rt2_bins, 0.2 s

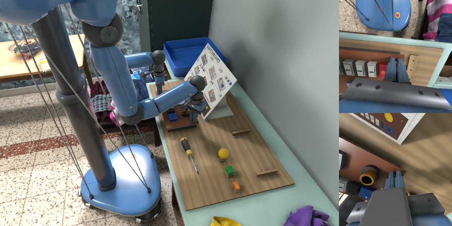R 428 -126 867, 0 0 -100, 63 -78 0, 7. L 306 140 865, 0 0 -100, 10 100 0, 7. Base. Camera 111 -872 1681, 18 70 -69, 97 -24 0

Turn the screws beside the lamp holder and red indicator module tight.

0 128 128 128 128 128 44 243 128 128 128 128 127 44 241 128 128 128
